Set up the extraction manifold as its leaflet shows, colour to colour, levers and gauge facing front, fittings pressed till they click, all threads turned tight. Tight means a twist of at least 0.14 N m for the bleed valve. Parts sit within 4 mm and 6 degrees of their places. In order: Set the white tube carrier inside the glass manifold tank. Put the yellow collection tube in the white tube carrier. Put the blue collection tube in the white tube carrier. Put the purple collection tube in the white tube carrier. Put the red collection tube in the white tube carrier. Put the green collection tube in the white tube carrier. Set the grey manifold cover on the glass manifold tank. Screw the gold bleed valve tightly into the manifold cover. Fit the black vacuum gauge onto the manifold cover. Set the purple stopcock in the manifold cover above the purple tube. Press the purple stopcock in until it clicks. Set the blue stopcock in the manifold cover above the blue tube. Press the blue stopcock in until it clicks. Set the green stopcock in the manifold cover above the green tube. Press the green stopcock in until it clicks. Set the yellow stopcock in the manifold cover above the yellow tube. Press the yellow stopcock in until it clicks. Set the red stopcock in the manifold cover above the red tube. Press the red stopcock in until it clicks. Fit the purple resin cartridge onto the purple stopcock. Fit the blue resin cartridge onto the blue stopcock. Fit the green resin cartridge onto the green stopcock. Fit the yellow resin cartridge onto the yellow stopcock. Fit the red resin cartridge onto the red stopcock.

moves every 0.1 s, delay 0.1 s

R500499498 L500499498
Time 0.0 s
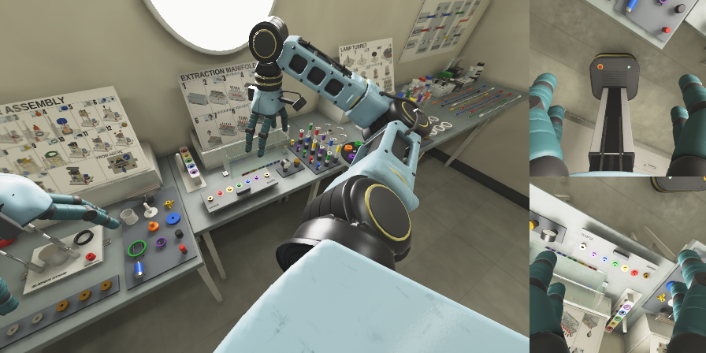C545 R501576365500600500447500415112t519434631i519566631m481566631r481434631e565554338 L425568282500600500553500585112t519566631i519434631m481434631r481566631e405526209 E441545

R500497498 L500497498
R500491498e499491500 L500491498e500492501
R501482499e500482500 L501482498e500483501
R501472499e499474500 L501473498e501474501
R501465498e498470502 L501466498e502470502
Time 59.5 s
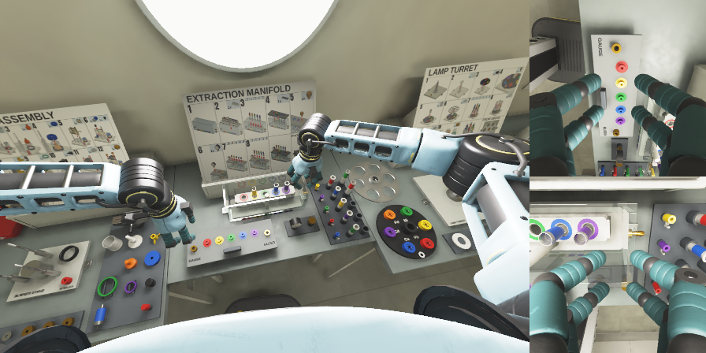C554 R534638344501600501598499518022t519481631i519519631m481517631r481483631e592564298 L446626298500600500480500598031t519523631i519477631m481477631r481523631e382542269 E495555

R575497501
R575499501m500501500
R574501501500500500500
R571503501
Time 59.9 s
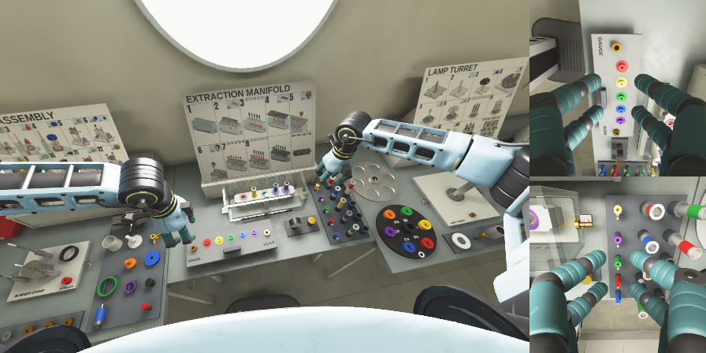C554 R556637344501600501598499518022t519481631i519519631m481519631r481481631e605561289 L446626298500600500480500598031t519523631i519477631m481477631r481523631e381542269 E495555

R560506500500500501500
R548508500
R530511500
R516511499
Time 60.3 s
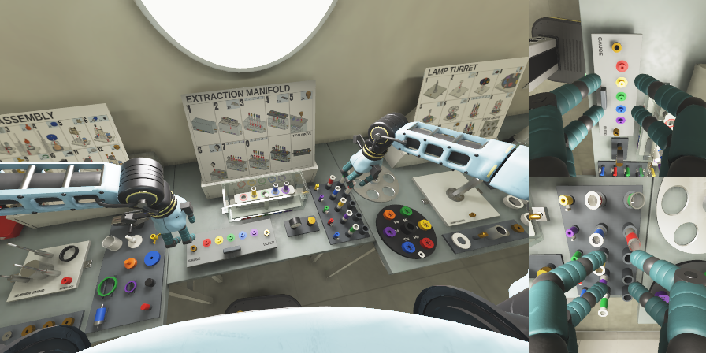C554 R576639345500600500598500519022t519481631i519519631m481519631r481481631e612560281 L446626298500600500480500598031t519523631i519477631m481477631r481523631e381542269 E495555

R505509499
R501505499
hold
hold
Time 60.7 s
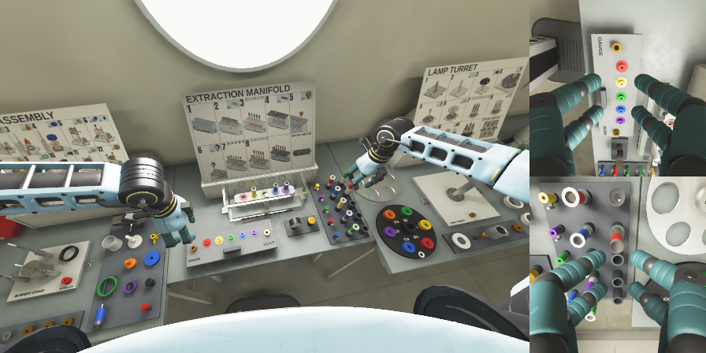C554 R580642345500600500598500518022t519481631i519519631m481519631r481481631e612560280 L446626298500600500480500598031t519523631i519477631m481477631r481523631e381542269 E495555

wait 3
R499499499
hold
hold
R499509499
R499518499
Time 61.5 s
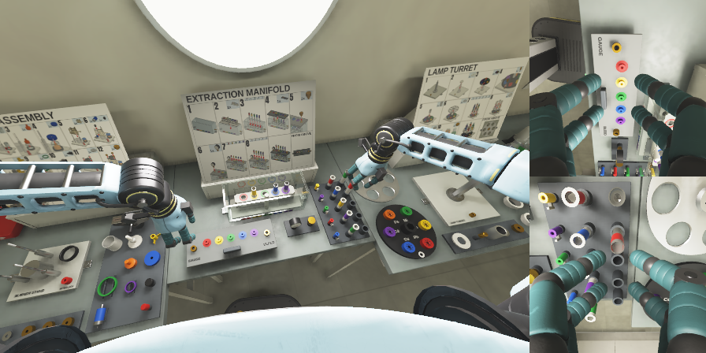C554 R580642345500600501598500518022t519481631i519519631m481519631r481481631e612560280 L446626298500600500480500598031t519523631i519477631m481477631r481523631e381542269 E495555

R499524499499500500500
R500523499
R500516499
hold
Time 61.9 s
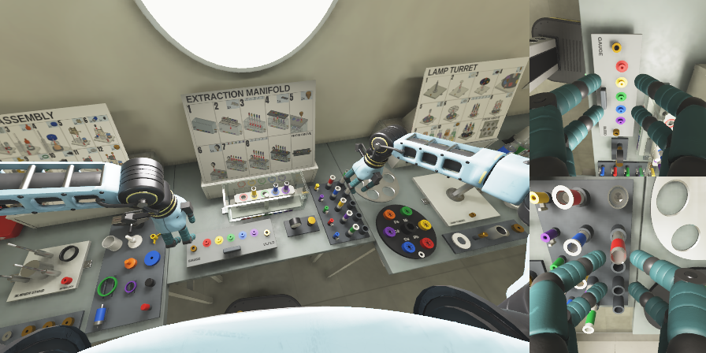C554 R580649345500600499598500518022t519481631i519519631m481519631r481481631e611563281 L446626298500600500480500598031t519523631i519477631m481477631r481523631e381542269 E495555

hold
hold
hold
Rt500506500i500494500m500495500r500505500
hold
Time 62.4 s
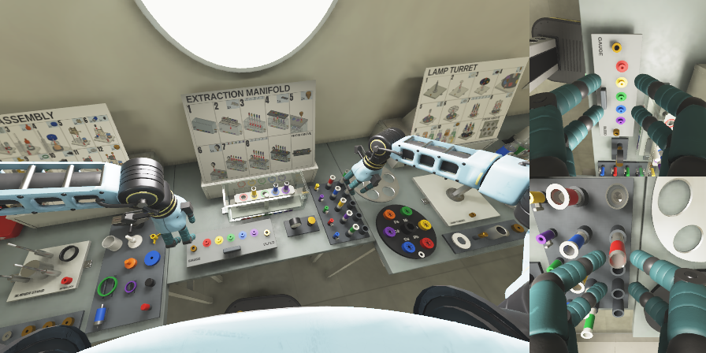C554 R580651345500600500598500518022t519481631i519519631m481519631r481481631e610564282 L446626298500600500480500598031t519523631i519477631m481477631r481523631e381542269 E495555

Rt500506500i500494500
Rt500501500i500499500m500496500r500505500
Rt500504499i500494498m500497499r500503499
Rt500506497i500490496m500493497r500507497
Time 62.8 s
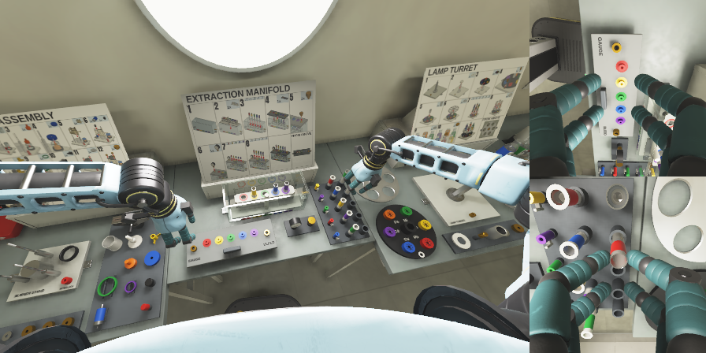C554 R580651345500600500598500518013t519486632i519516632m481514631r481486631e610564282 L446626298500600500480500598031t519523631i519477631m481477631r481523631e381542269 E495555

hold
Rt500507497i500489496m500494498r500505498
hold
hold
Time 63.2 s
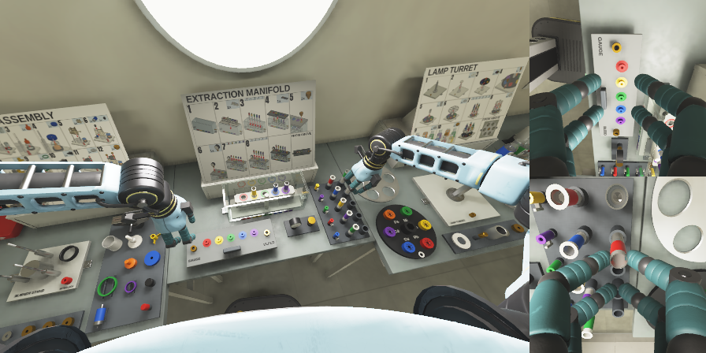C554 R580651345500600500598500518011t519487631i519515631m481508628r481492628e610564282 L446626298500600500480500598031t519523631i519477631m481477631r481523631e381542269 E495555

R499490499t500505499i500492498m500501501r500499501
R499480499t500504499i500493498m500502501r500498501e503491499
R497465499e506484497
R494454498
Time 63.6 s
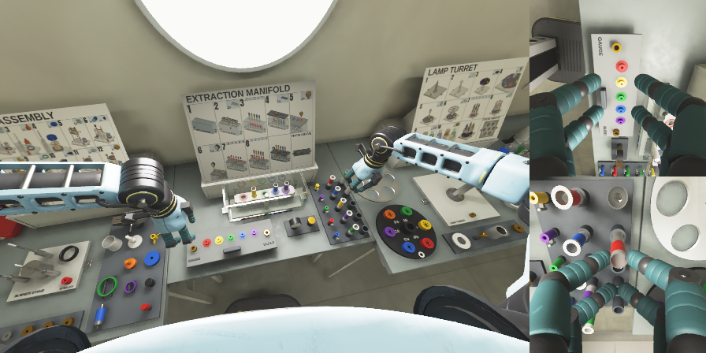C554 R580648345500600500598500518012t519487631i519515632m481508629r481491629e610563281 L446626298500600500480500598031t519523631i519477631m481477631r481523631e381542269 E495555

R485449497
R474450496
R458455495t500505498i500492497r500501500
R445460494i500491497m500499500
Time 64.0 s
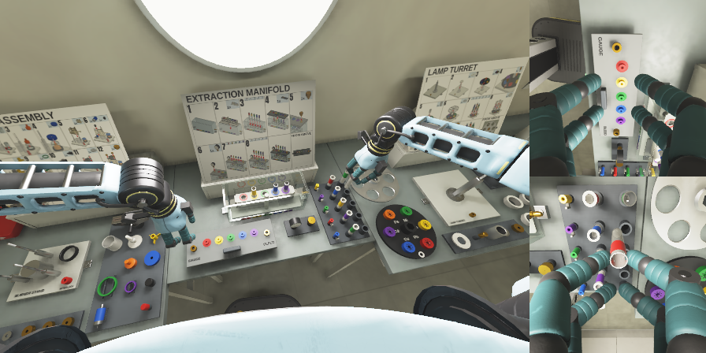C554 R575633344500600500598500518012t519487631i519515632m481509629r481491629e612557280 L446626298500600500480500598031t519523631i519477631m481477631r481523631e381542269 E495555

R435467493t500506498i500490496m500498499r500502499
R430473492i500489496m500497499r500503499
R427480491500500500500i500491496m500499499r500501499
R426484491t500505498i500492497m500501500
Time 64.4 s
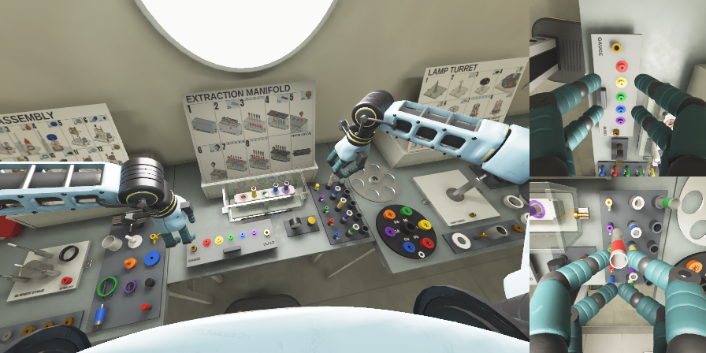C554 R555622343500600500598500518011t519487631i519515631m481507629r481492629e608556286 L446626298500600500480500598031t519523631i519477631m481477631r481523631e382542269 E495555

R425488491t500505499i500493498r500498501
R424491491t500504499m500502501e455499534
R424494491e449501533
R424496491e446501530
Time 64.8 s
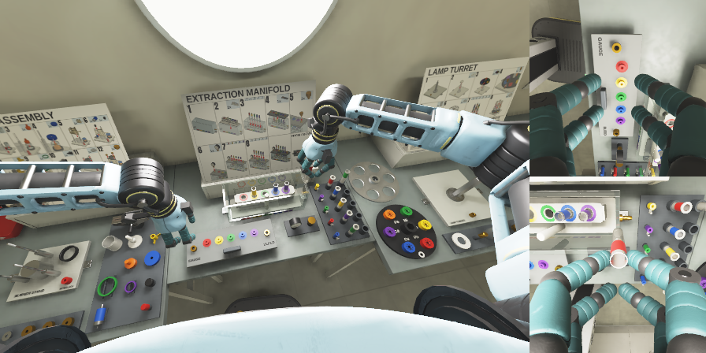C554 R532619341500600500598500518012t519487631i519515632m481508629r481491629e597556296 L446626298500600500480500598031t519523631i519477631m481477631r481523631e382542269 E495555

R424498491
R424500491
R424503491
R425505491t500505498i500491497m500499499r500501499
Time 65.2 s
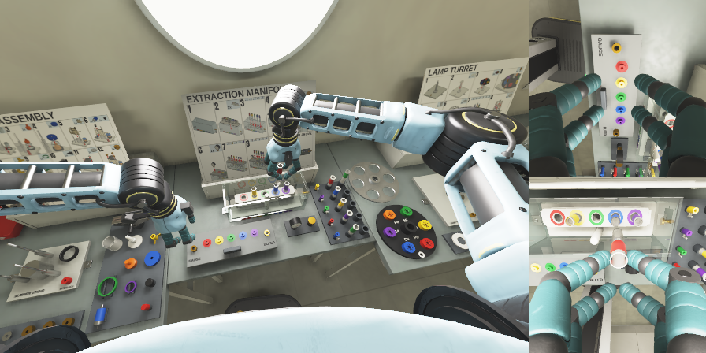C554 R508619338501600499598500518012t519487631i519515632m481509630r481491630e580557305 L446626298500600500480500598031t519523631i519477631m481477631r481523631e382542269 E495555

R429508492t500506498i500490496m500498499r500502499
R436510492m500497499r500503499
R452513494i500489496
R468517495
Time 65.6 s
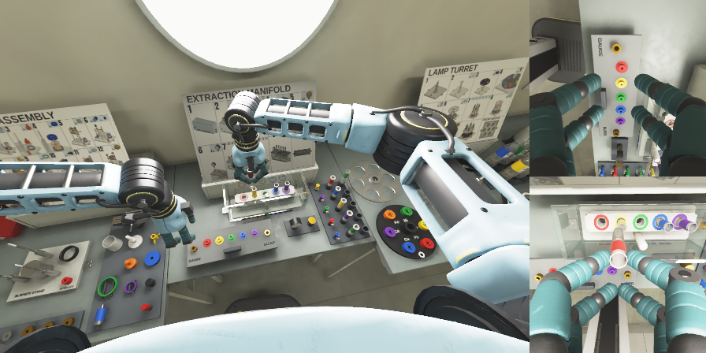C554 R487621336501600499598500518011t519487631i519515631m481507629r481493629e560559309 L446626298500600500480500598031t519523631i519477631m481477631r481523631e382542269 E495555

R484526497
R494532499
R500531499
R501525499
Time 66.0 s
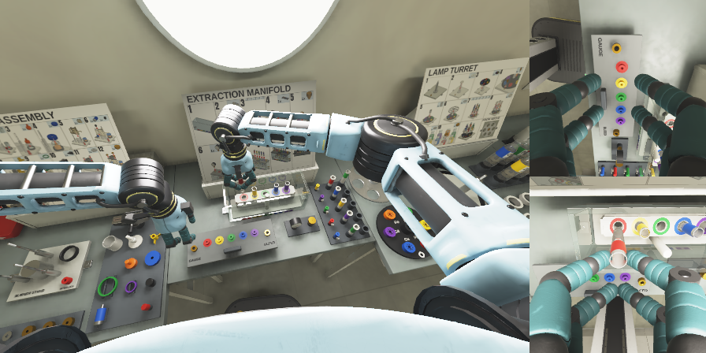C554 R480629336500600499598500518011t519487631i519514631m481507629r481493629e551562308 L446626298500600500480500598031t519523631i519477631m481477631r481523631e382542269 E495555

R501515499
Rt500505498i500492497m500501500r500499500
Ri500493498m500502501r500498501
hold
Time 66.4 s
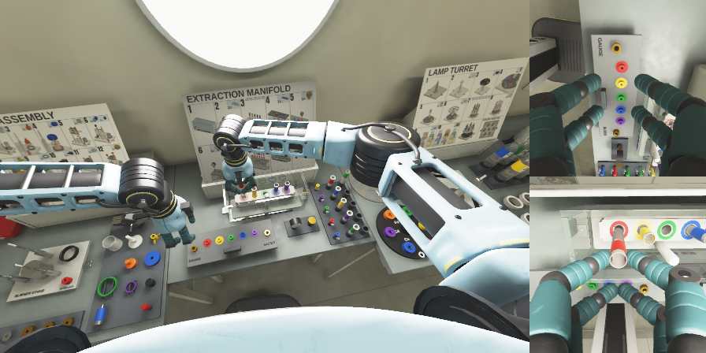C554 R480634336500600500598500518011t519487631i519515631m481508629r481492629e550565308 L446626298500600500480500598031t519523631i519477631m481477631r481523631e382542269 E495555

hold
Rt500504499r500499500
hold
R503499499
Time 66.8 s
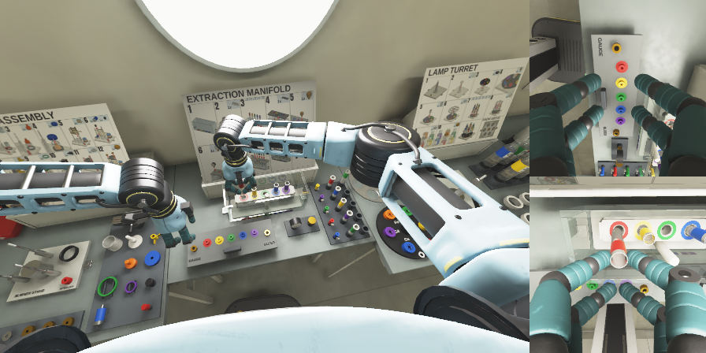C554 R480634336500600500598500518012t519487631i519515632m481509630r481491630e550565308 L446626298500600500480500598031t519523631i519477631m481477631r481523631e382542269 E495555

hold
hold
R502500499
hold
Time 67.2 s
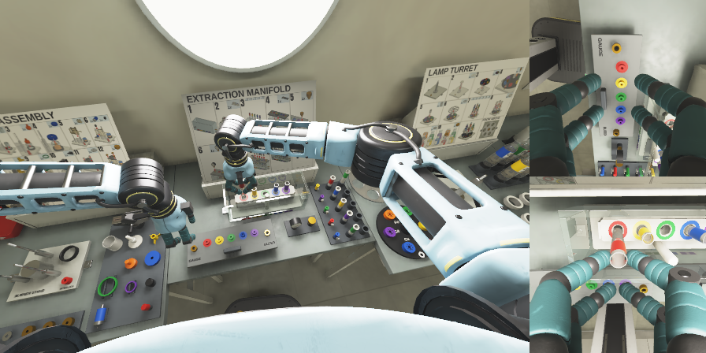C554 R481634336500600500598500518012t519487632i519515632m481509630r481491629e551565308 L446626298500600500480500598031t519523631i519477631m481477631r481523631e382542269 E495555

hold
R501504498501500499500
R501510497
R501517497
R501522498
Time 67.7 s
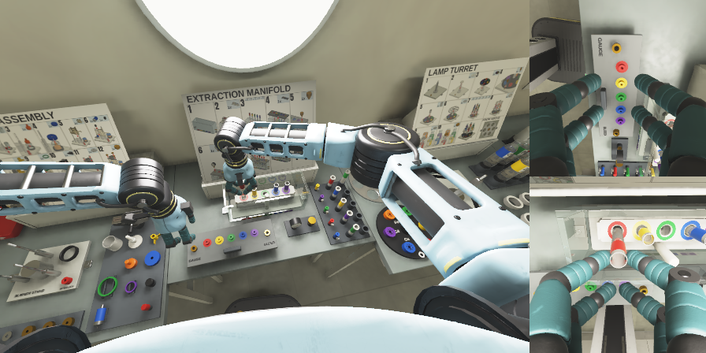C554 R481636336501600500598499518012t519487632i519515632m481509630r481491629e550566308 L446626298500600500480500598031t519523631i519477631m481477631r481523631e382542269 E495555

R501528499
R501532499
R501529499
R501523499
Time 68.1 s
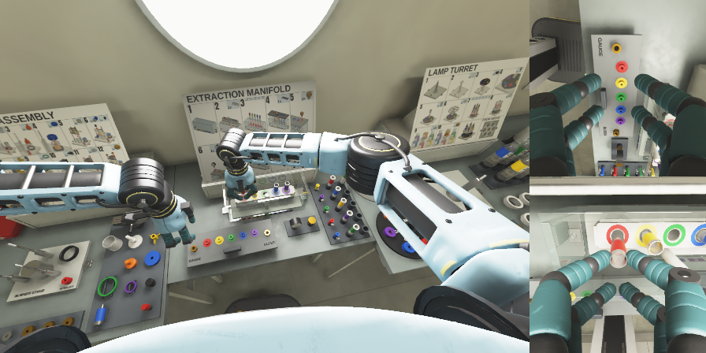C554 R481645336501600500598499518012t519487632i519515632m481509630r481491629e549569306 L446626298500600500480500598031t519523631i519477631m481477631r481523631e382542269 E495555

R501514499
hold
hold
hold
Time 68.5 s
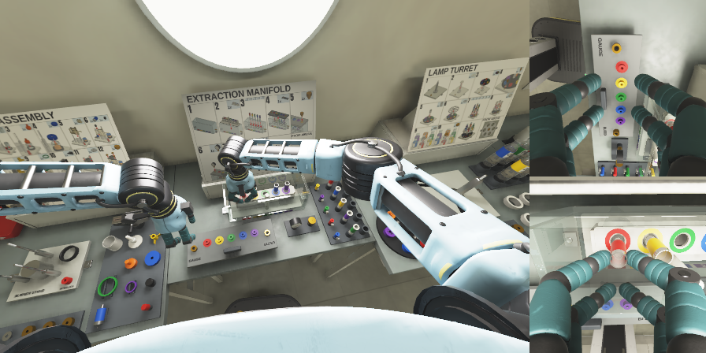C554 R481650336501600500598499518012t519487632i519515632m481509630r481491629e547572305 L446626298500600500480500598031t519523631i519477631m481477631r481523631e382542269 E495555

hold
R501499499t500502499i500496499
R501497499t500499500i500500501
R502489499t500498500i500502500m500502500r500498500
R503480499t500496500i500504500m500505500r500495500
R511473501499497500500t500494500i500506499m500507501r500494501
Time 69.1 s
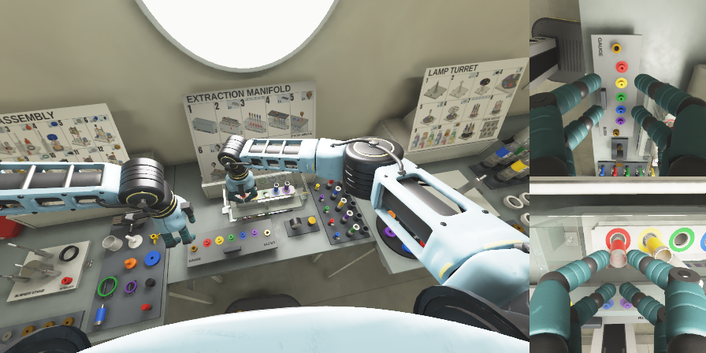C554 R481648336501600501598499518015t519485632i519516632m481510630r481490629e547572305 L446626298500600500480500598031t519523631i519477631m481477631r481523631e382542269 E495555

R522471504498494499500t500496500i500503499m500507501r500494501
R539473508496489499500i500501499m500506501r500495501
R554476512494485498500r500496501
R565481515493481498500i500499500
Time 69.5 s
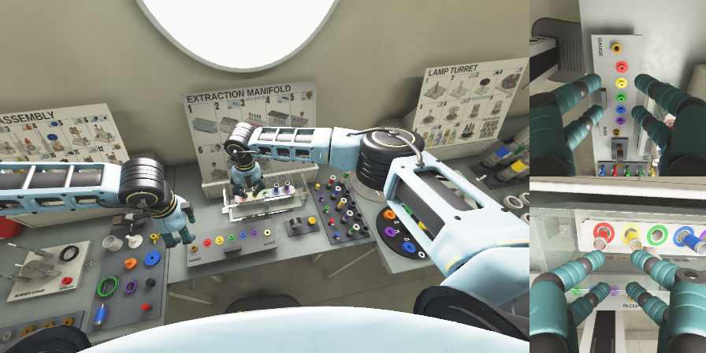C554 R488640337501600499597499525023t519481632i519520631m481517631r481483630e554567307 L446626298500600500480500598031t519523631i519477631m481477631r481523631e382542269 E495555

R571485516492479497500t500500499
R574489517492478497500
R574492517492478496500
R575494517492478495500
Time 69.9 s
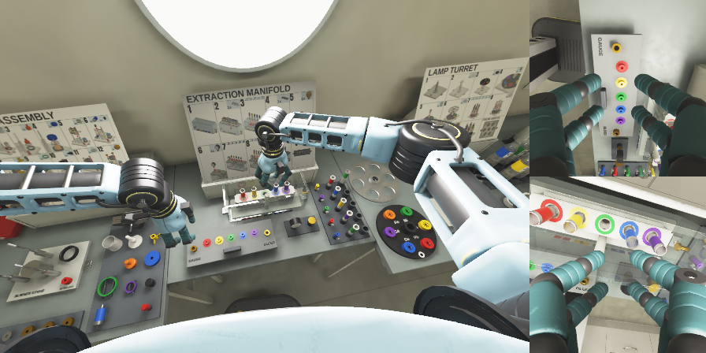C554 R509635342505600492589499546022t519481631i519519631m481518631r481482631e568564307 L446626298500600500480500598031t519523631i519477631m481477631r481523631e382542269 E495555

R574496517493478495500
R574497518493478494500
R573499518494478494500
R573500518494478494500
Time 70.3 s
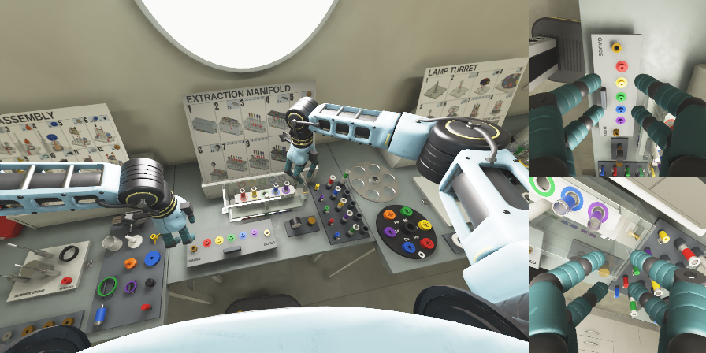C554 R532634348513598486575499566022t519481631i519519631m481518631r481482631e579561305 L446626298500600500480500598031t519523631i519477631m481477631r481523631e382542269 E495555

R572501517494478494500
R572502517494478493500
R571503517495479493500
R571505518496479493500
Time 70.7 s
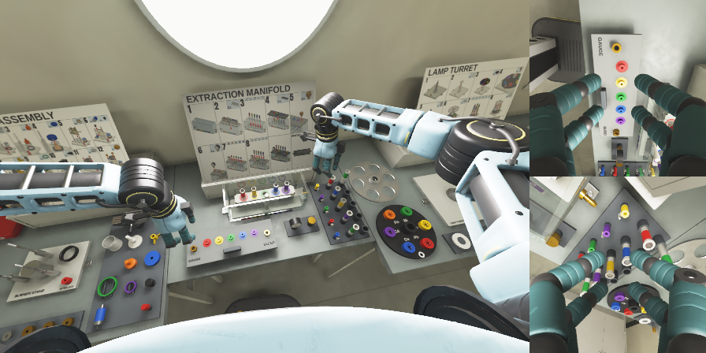C554 R555635353522596484558500582022t519481631i519519631m481518631r481482631e585560303 L446626298500600500480500598031t519523631i519477631m481477631r481523631e382542269 E495555

R568507517497479493500
R559508514497482493500
R546509510498485494500
R530511506499490496500
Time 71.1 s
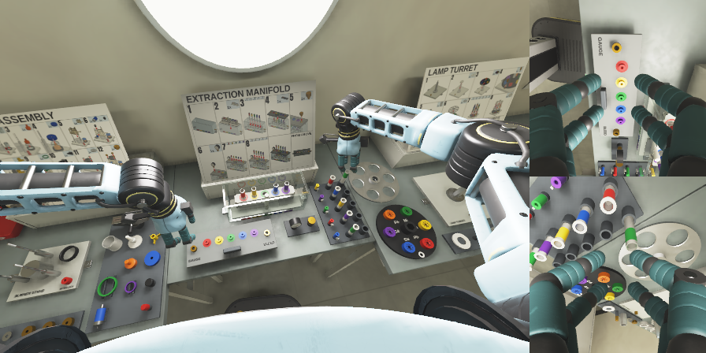C554 R575637359532594486540500592022t519481631i519519631m481518631r481482631e589559301 L446626298500600500480500598031t519523631i519477631m481477631r481523631e381542269 E495555

R516512503
hold
hold
hold
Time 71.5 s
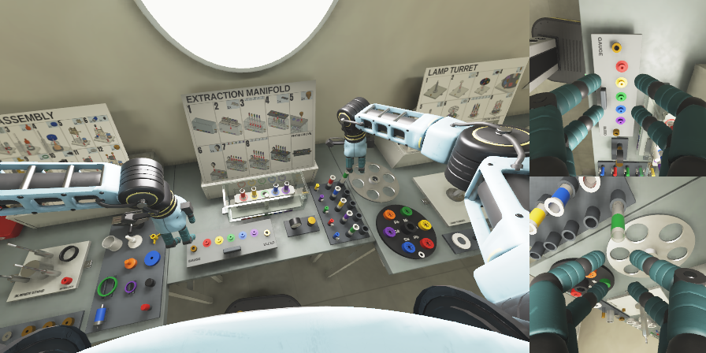C554 R581640360535593487533500594022t519481631i519519631m481518631r481482631e589561301 L446626298500600500480500598031t519523631i519477631m481477631r481523631e382542269 E495555

hold
R499500499
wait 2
R500509499
R500519499
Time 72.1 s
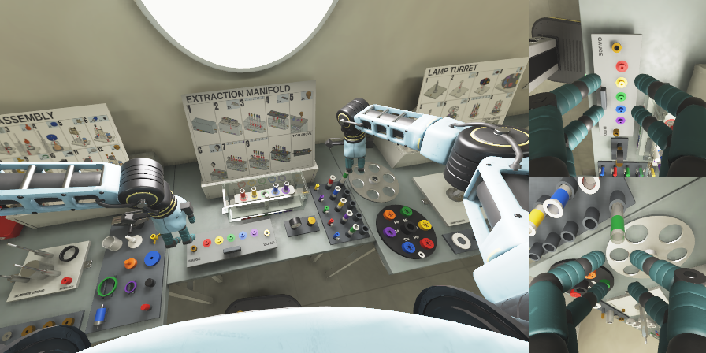C554 R581641360535593488533500594022t519481631i519519631m481518631r481482631e589561301 L446626298500600500480500598031t519523631i519477631m481477631r481523631e382542269 E495555

R500524499
R500523499
R500516498
hold
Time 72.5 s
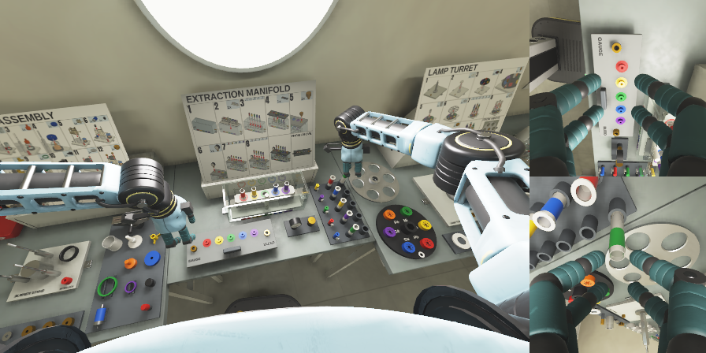C554 R581647360535593487533500594022t519481631i519519631m481518631r481482631e586564301 L446626298500600500480500598031t519523631i519477631m481477631r481523631e382542269 E495555

R500503498
hold
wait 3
R499499499
hold
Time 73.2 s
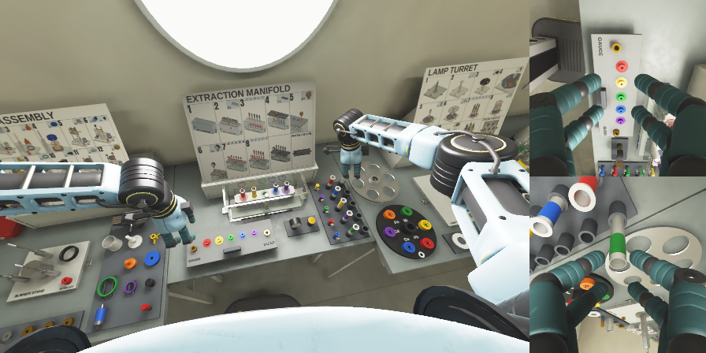C554 R581649360535593487533500594022t519481631i519519631m481518631r481482631e585566301 L446626298500600500480500598031t519523631i519477631m481477631r481523631e382542269 E495555

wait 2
Rt500504500i500494500m500496500r500505500
hold
Rt500504500i500494500m500496500
Rt500504500i500496500m500496500r500504500
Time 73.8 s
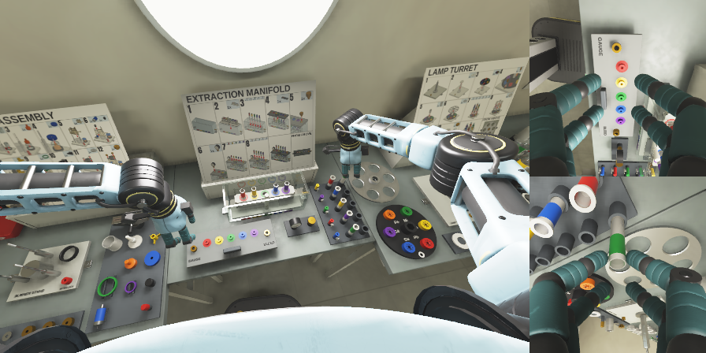C554 R581649360535593488533500594014t519484631i519515631m481515631r481485631e585566301 L446626298500600500480500598031t519523631i519477631m481477631r481523631e382542269 E495555

Rt500501500i500498499m500499500r500501500
Rt500503499i500493497m500496498r500505498
Rt500504498i500491496m500494497r500507497
hold
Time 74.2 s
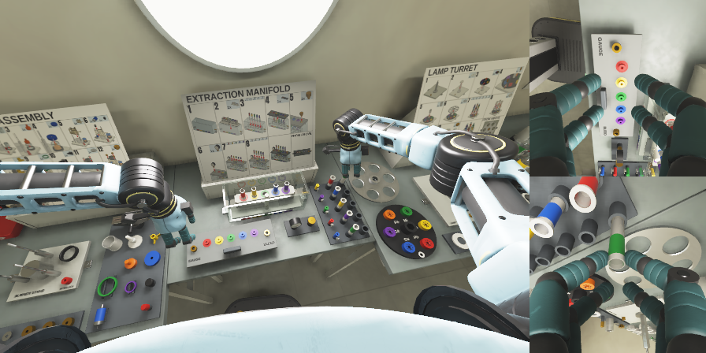C554 R581649360535593488533500594012t519485631i519513631m481512630r481489630e585566301 L446626298500600500480500598031t519523631i519477631m481477631r481523631e382542269 E495555

Rt500505498i500491497m500495498r500505498
hold
Rm500498500
hold
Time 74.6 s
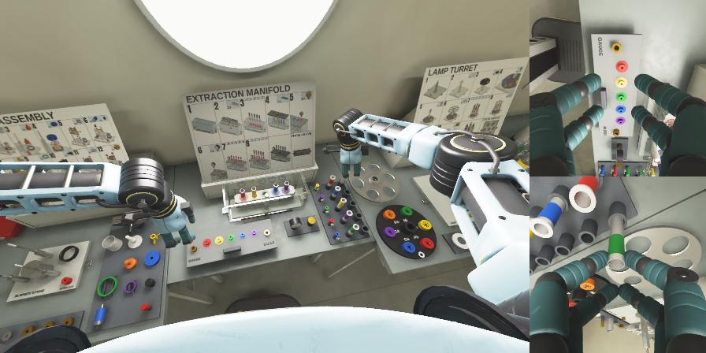C554 R581649360535593488533500594011t519485630i519512631m481508628r481494628e585566301 L446626298500600500480500598031t519523631i519477631m481477631r481523631e382542269 E495555

hold
R500490498
R499480498
R498465498500501500500
R495454497500502500500
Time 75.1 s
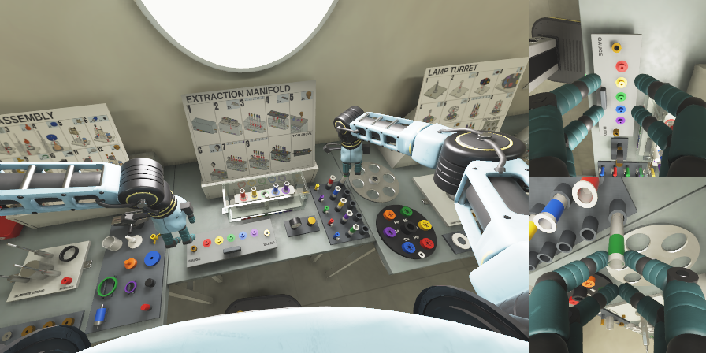C554 R581647360535593488533500594011t519485630i519512631m481508629r481494628e586564301 L446626298500600500480500598031t519523631i519477631m481477631r481523631e382542269 E495555

R488448495500507500500
R478448493500512500500
R464453489500520500500
R452458486499526500500
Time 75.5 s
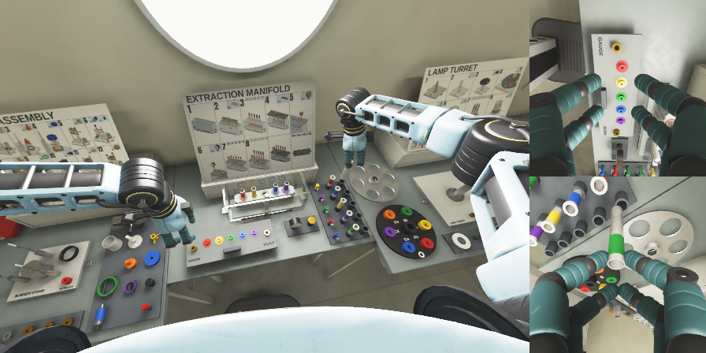C554 R576631359534593485541499591011t519485630i519512631m481508629r481494628e590558301 L446626298500600500480500598031t519523631i519477631m481477631r481523631e381542269 E495555

R442466483499531500500
R436472482499534500500
R432479481499536500500
R430484480499537500500
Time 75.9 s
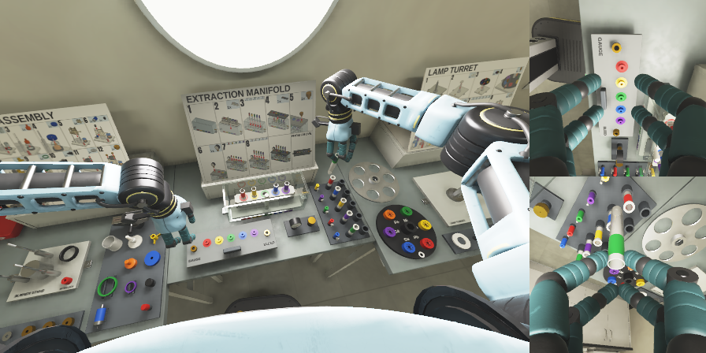C554 R559620354527593475568500574011t519485630i519512631m481508629r481494628e585555303 L446626298500600500480500598031t519523631i519477631m481477631r481523631e382542269 E495555

R430490480499537500500
R430493480500537500500e469504509
R429497481500537500500e468503508
R429499482500538500500
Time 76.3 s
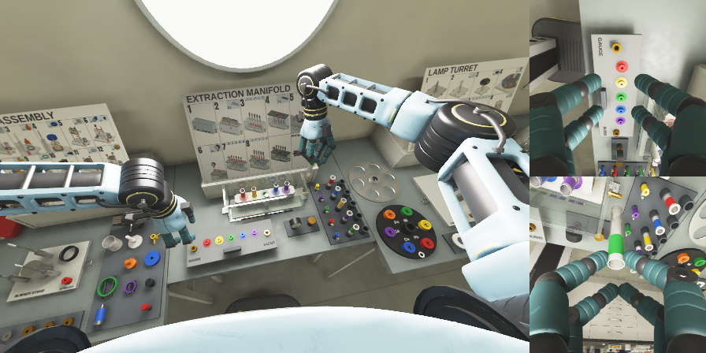C554 R536617349516593466591500542011t519485630i519512631m481508629r481494628e576555307 L446626298500600500480500598031t519523631i519477631m481477631r481523631e382542269 E495555

R429502482500538500500
R430504483500538501500
R433507484500535501500
R439510485500532501500
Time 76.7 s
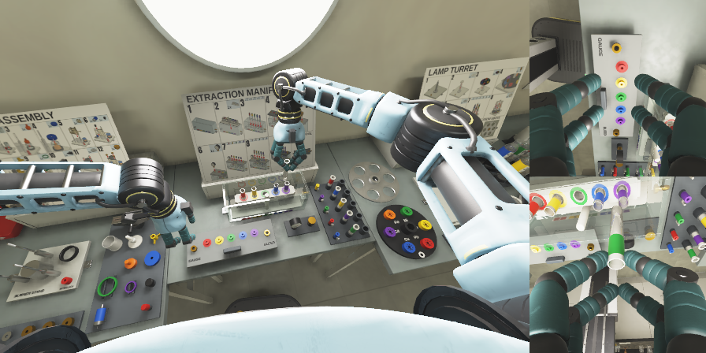C554 R514617344502593463600499503011t519485630i519512631m481508629r481494628e567557309 L446626298500600500480500598031t519523631i519477631m481477631r481523631e382542269 E495555

R454514489500525501500
R469519492500517501500
R484527495
R494533497
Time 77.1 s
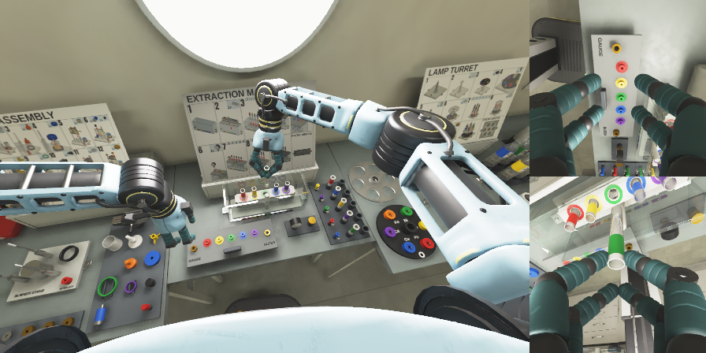C554 R499622341492593463597499477011t519485630i519512631m481508629r481494628e560560309 L446626298500600500480500598031t519523631i519477631m481477631r481523631e382542269 E495555

R499532498
R501525499
hold
R501507499
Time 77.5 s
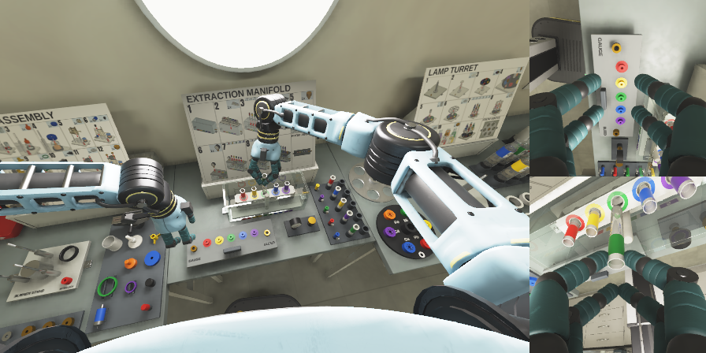C554 R498631340491592463597500475011t519485630i519512631m481508629r481494628e557565308 L446626298500600500480500598031t519523631i519477631m481477631r481523631e382542269 E495555

hold
hold
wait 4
R502499498
hold
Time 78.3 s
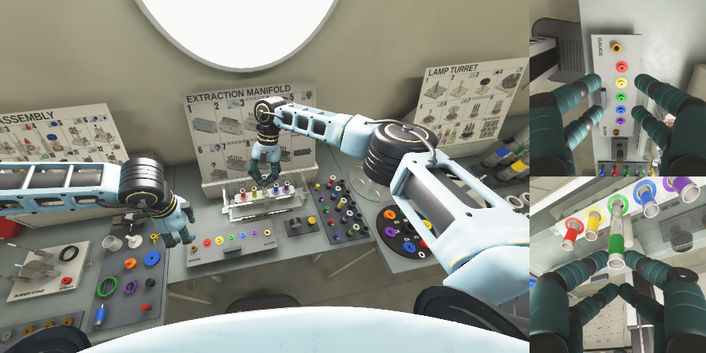C554 R498633341491593463597500475011t519485630i519512631m481508629r481494628e557565308 L446626298500600500480500598031t519523631i519477631m481477631r481523631e382542269 E495555

hold
hold
R501504499
R501510498
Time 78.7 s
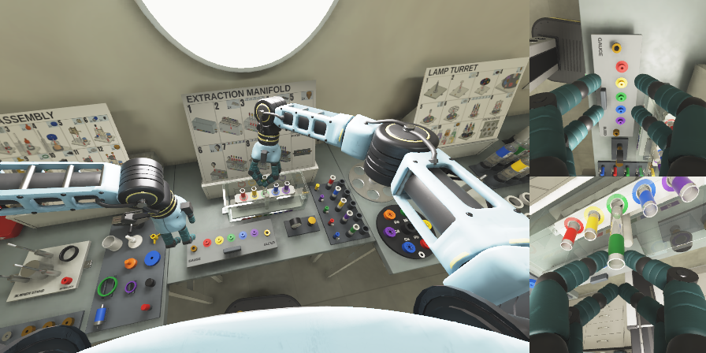C554 R498633340491593464597500475011t519485630i519512631m481508629r481494628e557565308 L446626298500600500480500598031t519523631i519477631m481477631r481523631e382542269 E495555

R501517498
R502522498
R502528499
R502532499
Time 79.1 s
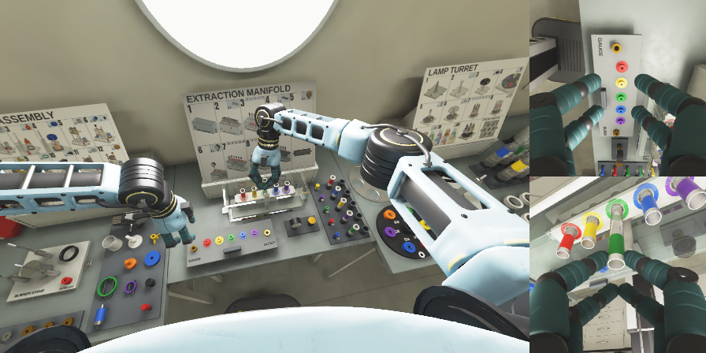C554 R498638340491593463597500475011t519485630i519512631m481508629r481494628e556567307 L446626298500600500480500598031t519523631i519477631m481477631r481523631e382542269 E495555

R501529498
R501522498
R501513498
R501506499
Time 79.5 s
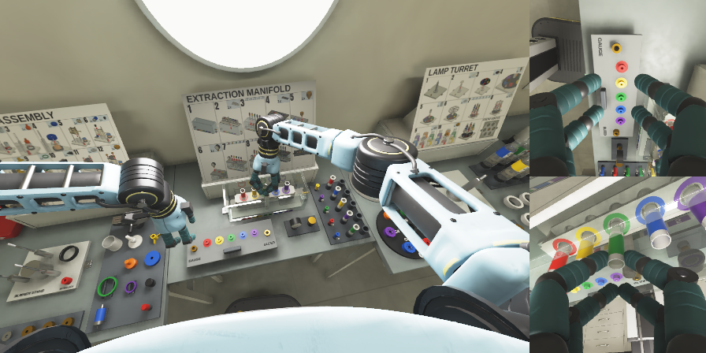C554 R499647340491593463597500475011t519485630i519512631m481508629r481494628e553571306 L446626298500600500480500598031t519523631i519477631m481477631r481523631e382542269 E495555

hold
hold
hold
hold
Rt500503499i500496499m500499500r500501500 L509502501t500512500i500488500m500487500r500513500
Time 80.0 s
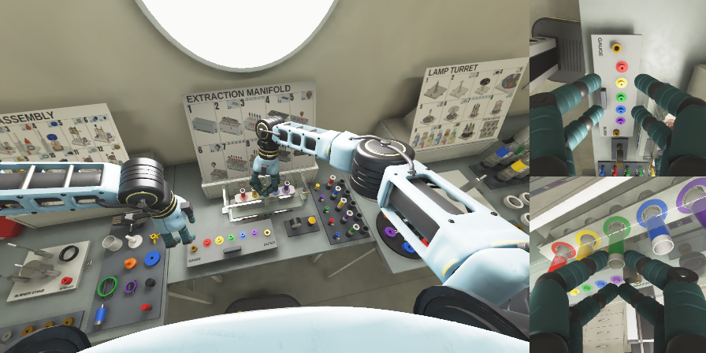C554 R499648340491593463597500475011t519485630i519512631m481508629r481494628e552572306 L446626298500600500480500598031t519523631i519477631m481477631r481523631e382542269 E495555

R501497499t500501500i500500501m500501500r500501500 L518505503t500524500i500476500m500475500r500525500
R502490499t500498500i500502500m500502500r500498500 L533511505t500534500i500466500m500466500r500534500
R503481498500499500500t500495500i500504499m500504500r500496500 L545516508t500528501i500467500m500467500r500533500
R510475495500496500500t500491500i500510499m500511501r500488501 L553521509t500520499
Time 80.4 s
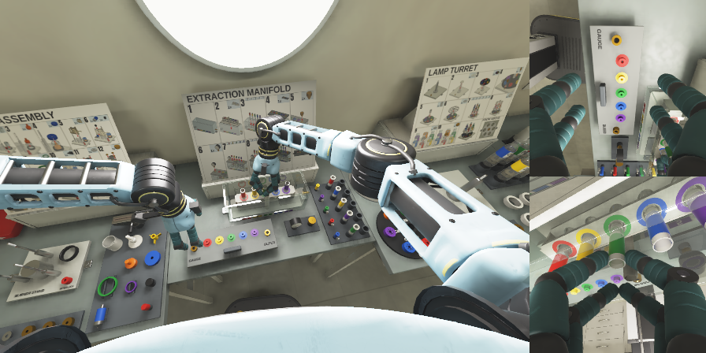C554 R499646340491593464597500475014t519484631i519514632m481509629r481493629e552572306 L452629299500600500480500598084t519551632i519451632m481451632r481549632e385542274 E495555

R520473492501491500500m500512502r500487502 L554524509i500488499m500488499r500512499
R536476487501483500500t500497500i500506500m500510502r500489502 L546525507m500496499
R550480481502475500500m500506501r500493501 L534527504e532517524
R561486477502470500500r500496501 L521533502e525519516
